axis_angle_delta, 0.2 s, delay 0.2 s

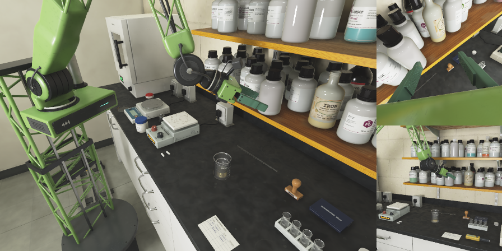R 901 154 392, 78 44 -45, 49 -87 0, 85. Base. Camera 1022 -486 673, -44 74 -50, 87 49 -4

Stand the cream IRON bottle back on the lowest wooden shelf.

done
